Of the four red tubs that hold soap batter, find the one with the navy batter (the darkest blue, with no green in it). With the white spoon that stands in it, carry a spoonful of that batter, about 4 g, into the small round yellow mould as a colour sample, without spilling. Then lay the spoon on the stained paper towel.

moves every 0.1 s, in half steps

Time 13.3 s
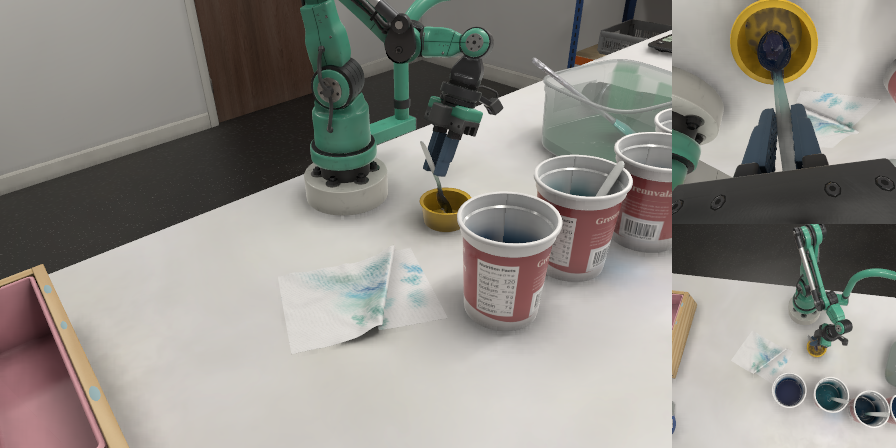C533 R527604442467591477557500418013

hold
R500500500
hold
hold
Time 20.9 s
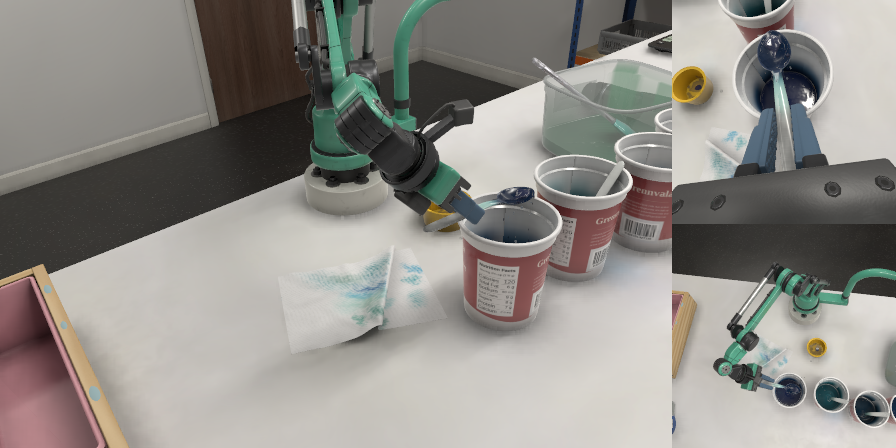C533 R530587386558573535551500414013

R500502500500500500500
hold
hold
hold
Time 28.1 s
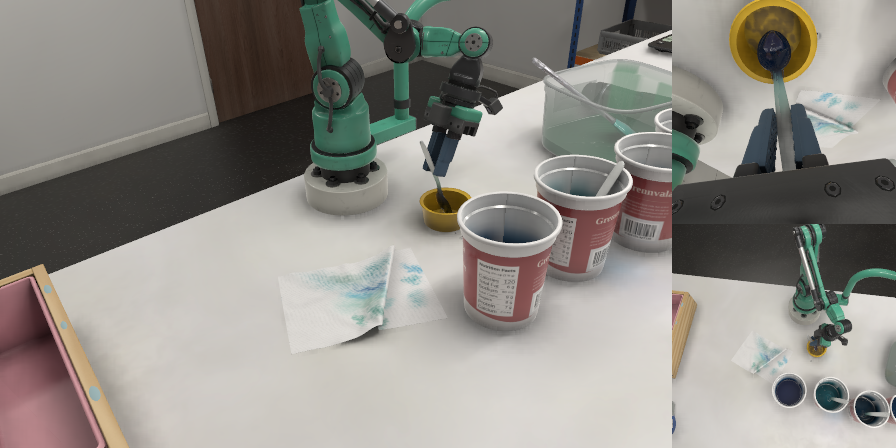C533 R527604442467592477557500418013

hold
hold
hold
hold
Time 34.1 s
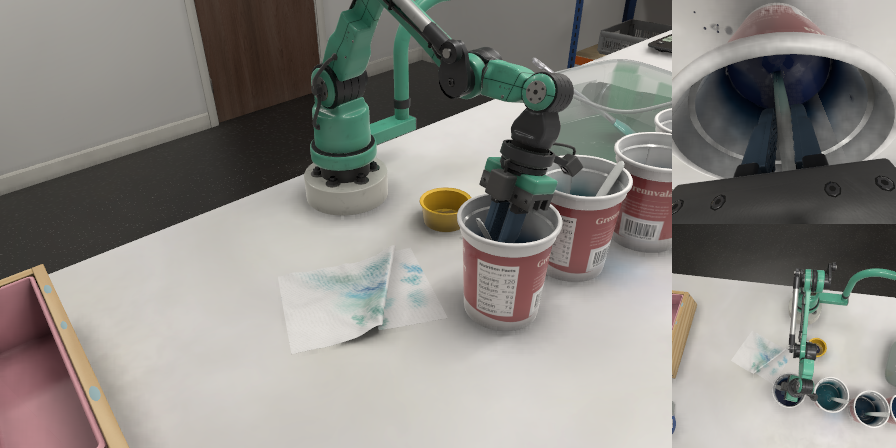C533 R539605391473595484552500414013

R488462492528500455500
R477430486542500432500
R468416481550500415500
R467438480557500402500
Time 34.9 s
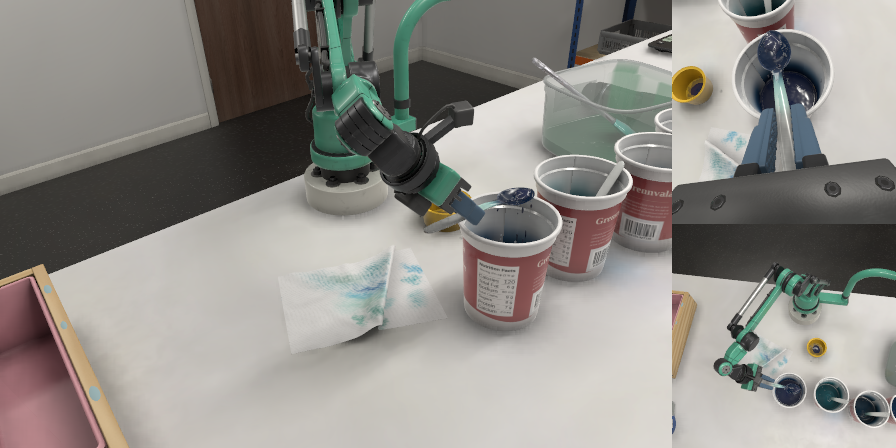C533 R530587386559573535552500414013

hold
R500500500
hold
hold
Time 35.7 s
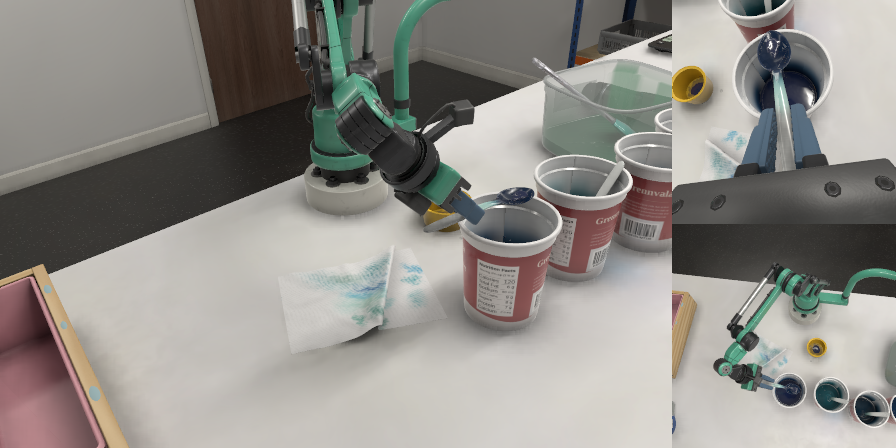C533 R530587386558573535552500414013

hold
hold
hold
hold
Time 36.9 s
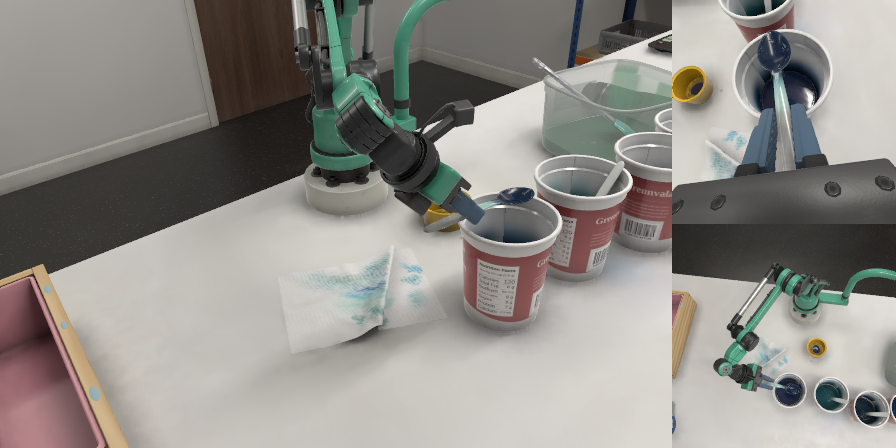C533 R530587386558573535552500414013

hold
hold
hold
hold
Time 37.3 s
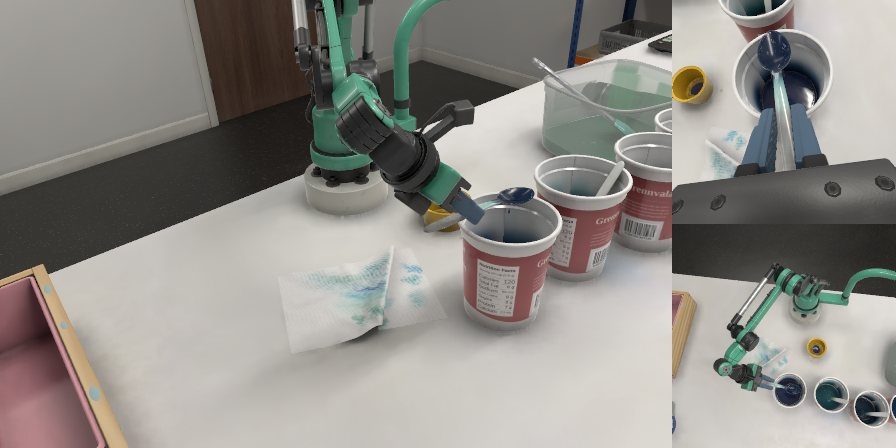C533 R530587386558573535552500414013

hold
hold
hold
hold
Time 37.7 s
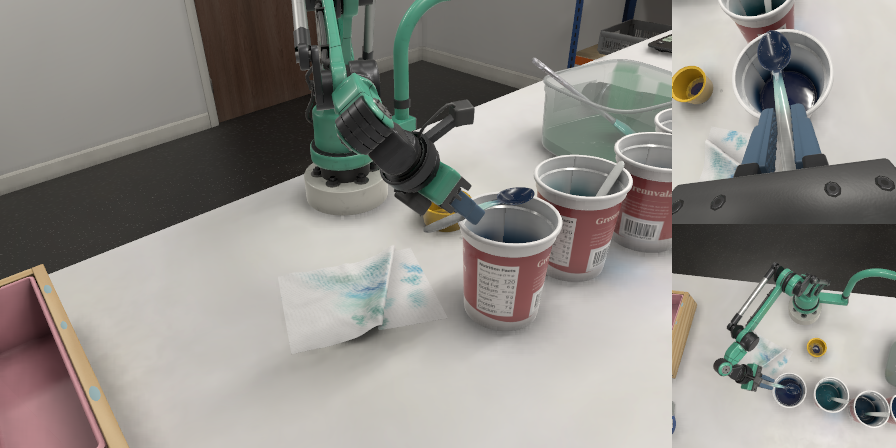C533 R530587386558573535552500414013

hold
hold
hold
hold
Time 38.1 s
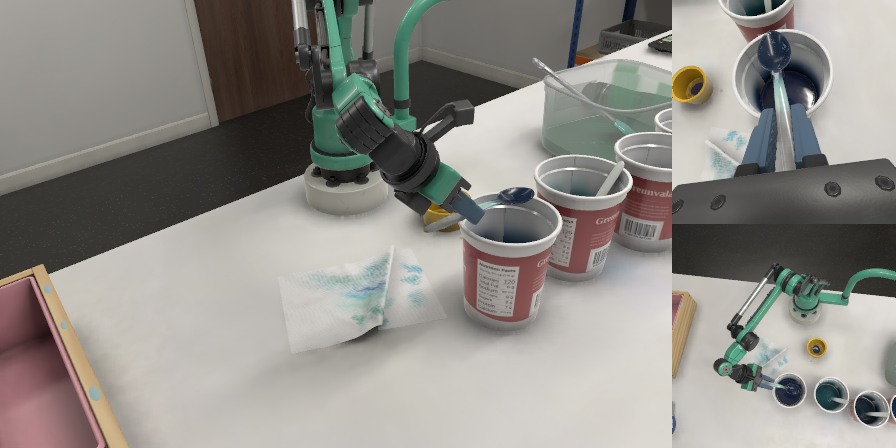C533 R530587386558573535552500414013

hold
hold
hold
hold
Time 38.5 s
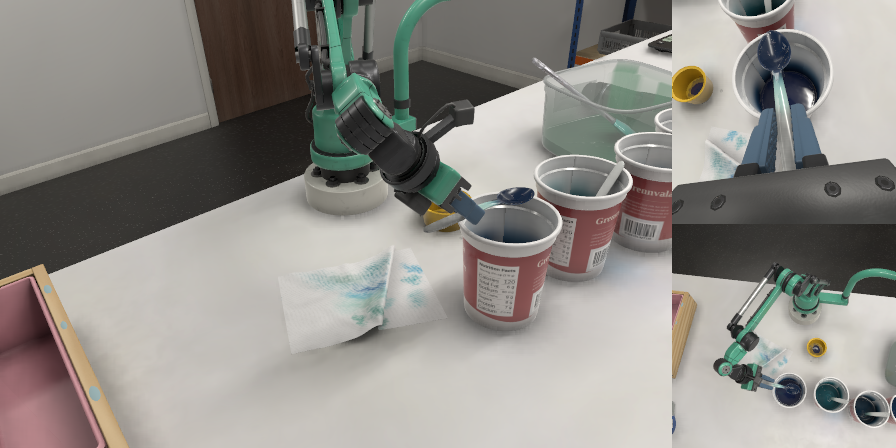C533 R530587386558573535552500414013

hold
hold
hold
hold
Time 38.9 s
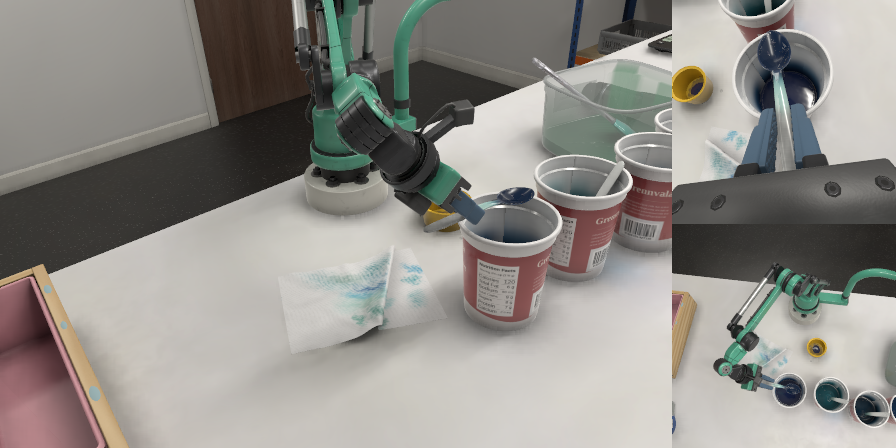C533 R530587386558573535552500414013

hold
hold
hold
R500500500499500499500
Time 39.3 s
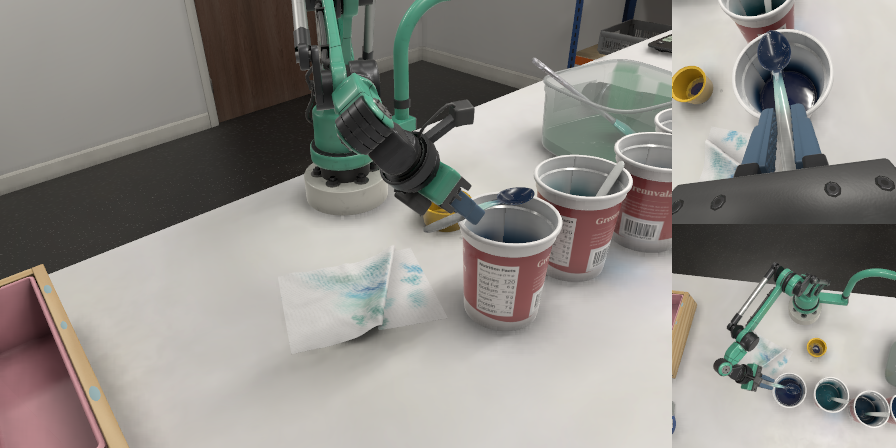C533 R530587386558573535552500414013

R500500503
R497500509497500500500
R496500516497500500500
R495500526
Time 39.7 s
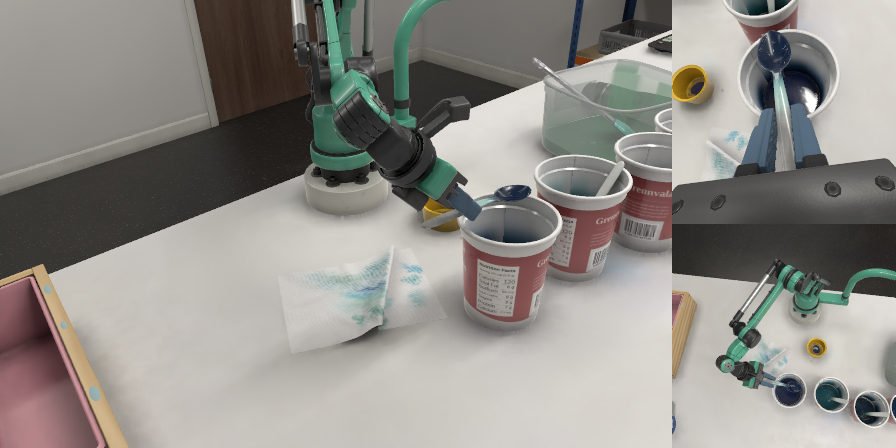C533 R530587388559574534552498414013

R494500536500498500500
R491500547
R489502555503498500500
R488508563504496501500
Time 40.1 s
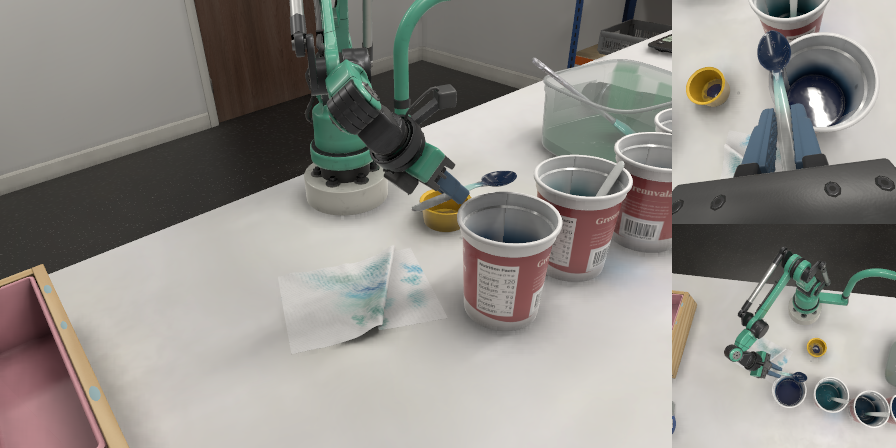C533 R528588399558573535553499415013

R485516568504496501500
R486528567
R486538567503498500500
R486544564
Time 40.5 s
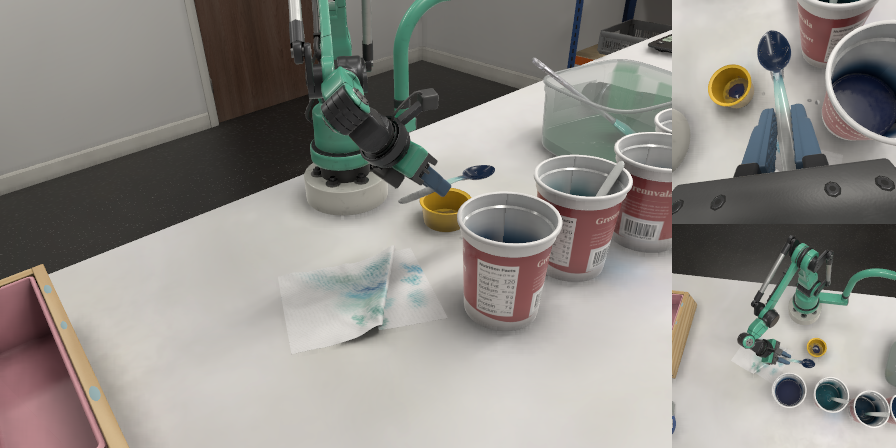C533 R525594413557573538554501416013

R487546560500496500500
R489548555500496500500
R490546554
R490542548503498500500
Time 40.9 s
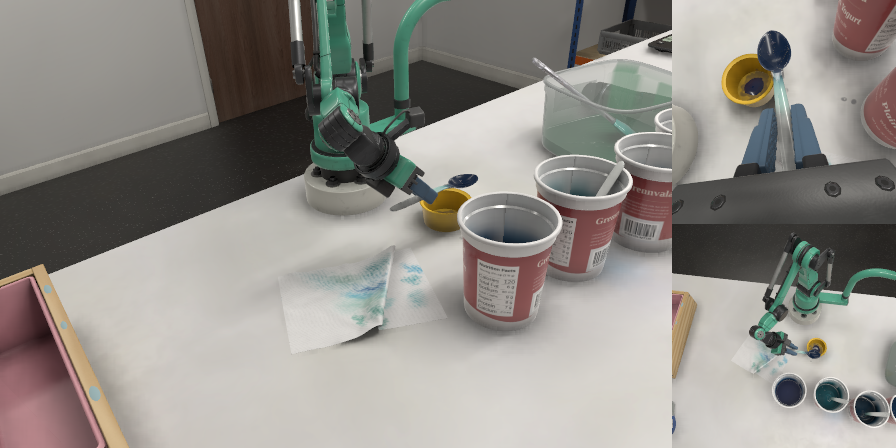C533 R523604425557573539556501417013

R491536541
R493528537
R494520530501498499500
R495514520
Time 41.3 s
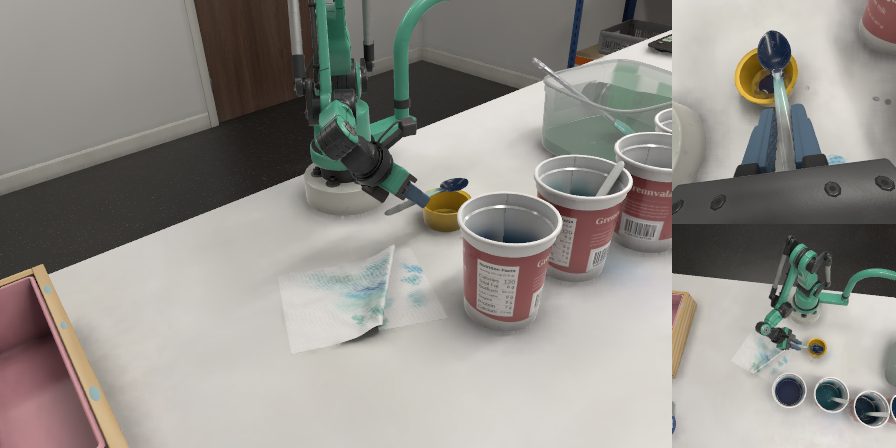C533 R521610432557572540557501418013

R498508514
R499502510499500501500
R499500504497500500500
hold
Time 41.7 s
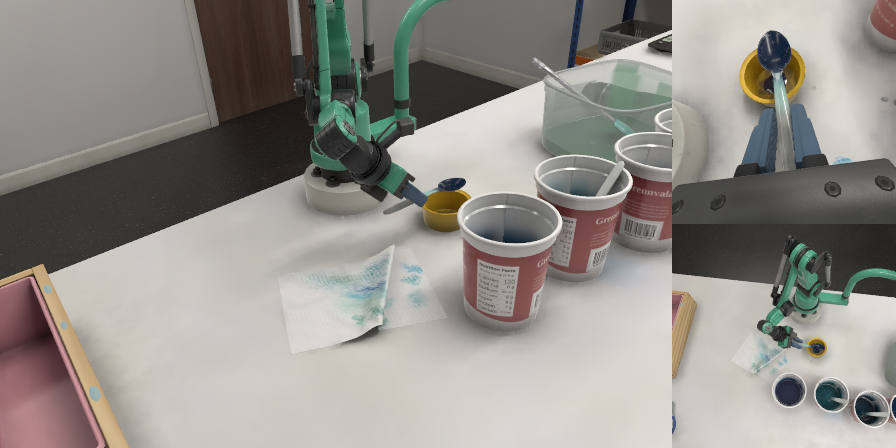C533 R521610434557572540557500418013

hold
hold
R499502501499500501500
R499506501496500504500
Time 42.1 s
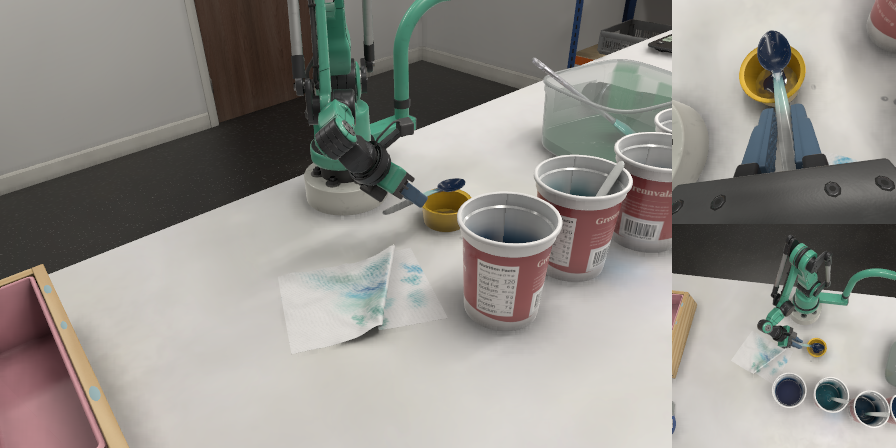C533 R521611434556573539557500418013

R497512503490500513500
R496512504484500523500
R497506506478500532500
R502498507474500536500
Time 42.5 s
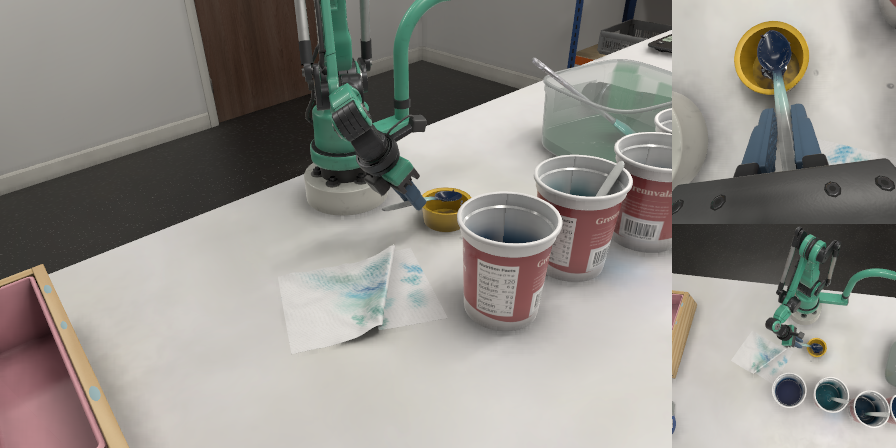C533 R520612435541586529557500418013

R503492508474500536500
R503488508474500536500
R506488508476500537500
R510486510476500537500
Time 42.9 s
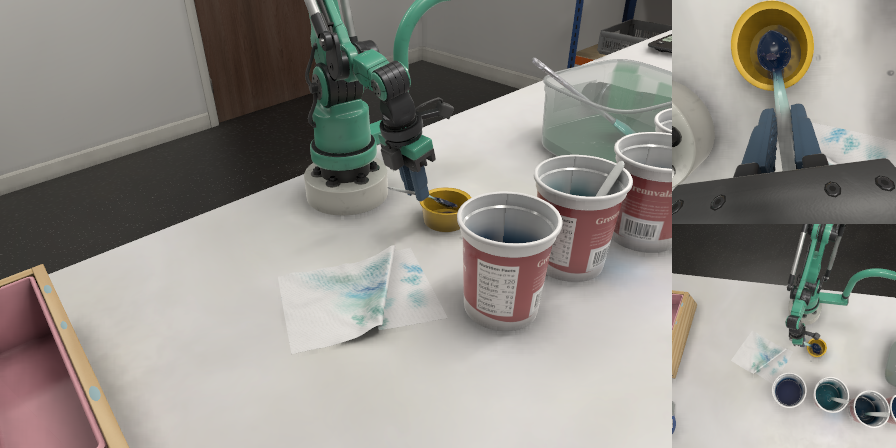C533 R521610437515598511557500418013

R512484511474500536500
R512486511475500535500
R513486512477500536500
R516486512477502536500
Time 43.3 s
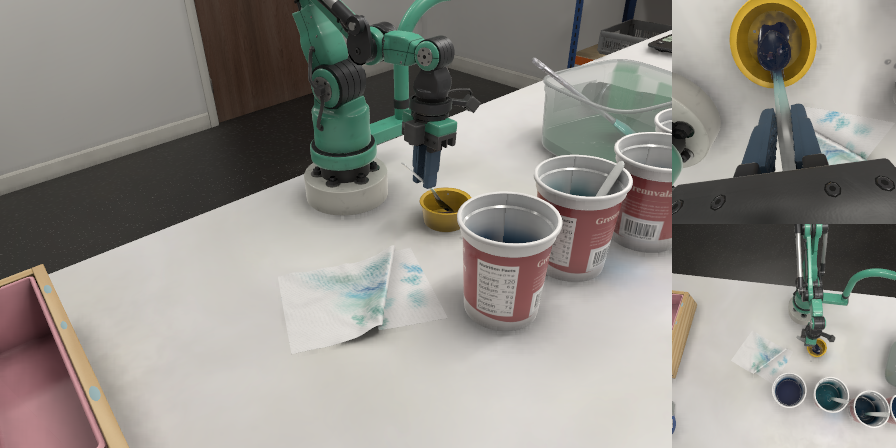C533 R524607439488599493557501418013

R517486514474500536500
R517488514477500533500
R514492511482500525500
R507496507489500514500
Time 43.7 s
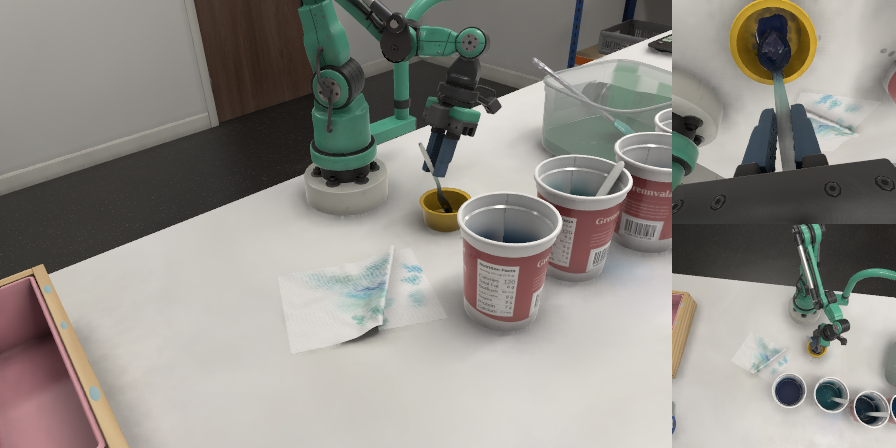C533 R527605442469593478557500418013

hold
R501500501500500503500
hold
hold
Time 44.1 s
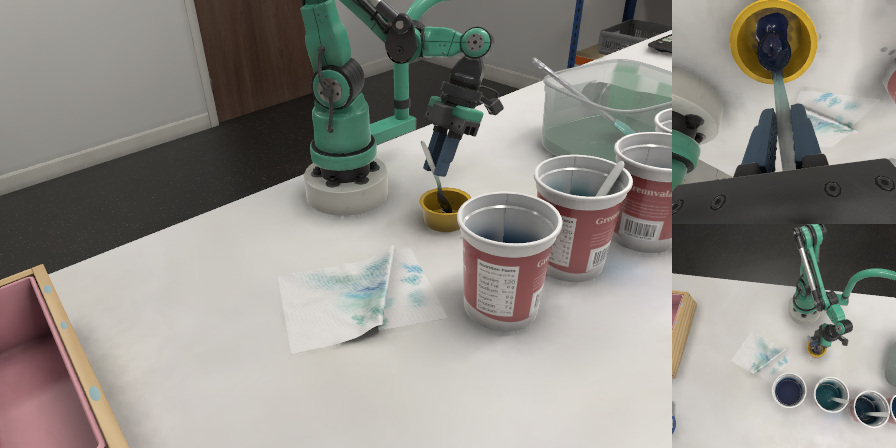C533 R527604442466591477557500418013

hold
hold
hold
hold
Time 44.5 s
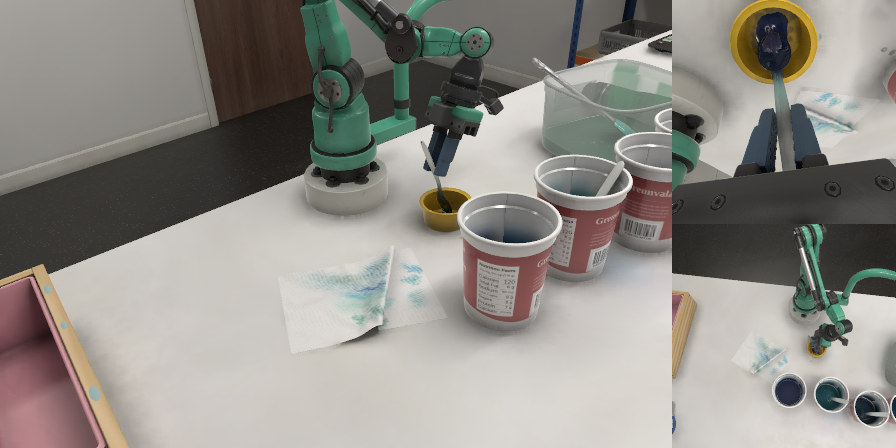C533 R527604442466591477557500418013

hold
hold
hold
hold
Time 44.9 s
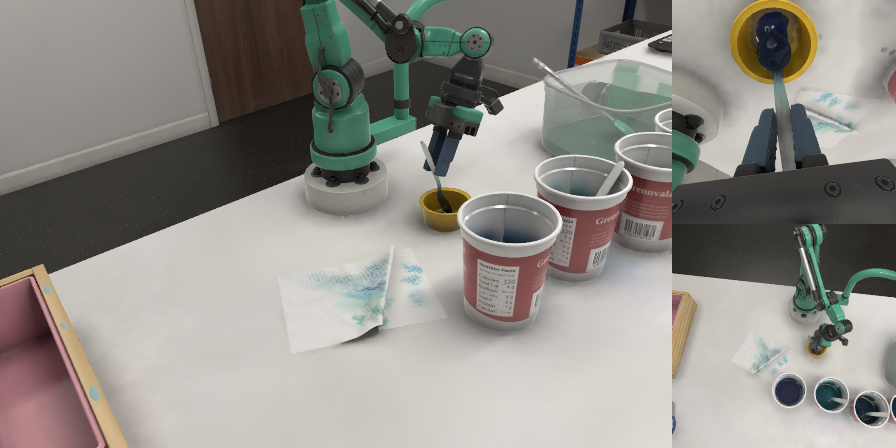C533 R527604442466591477557500418013

hold
R499498499
hold
R500496500
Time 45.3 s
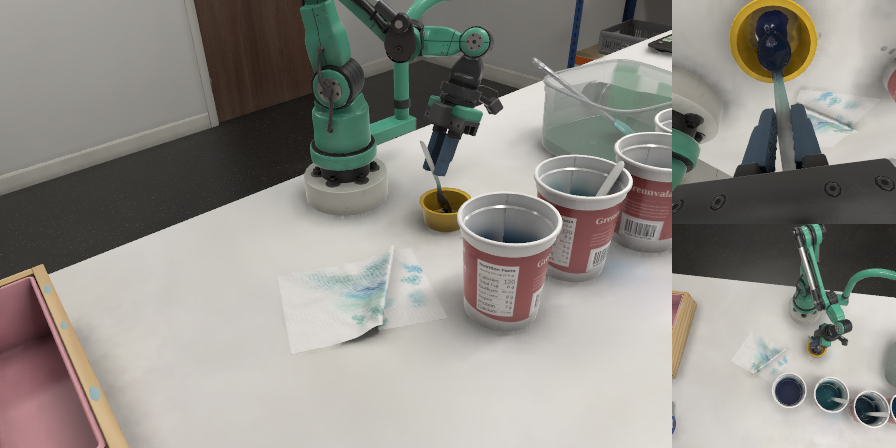C533 R527604442467591477557500418013

R500494500
R500492500
R500492500
R500492500
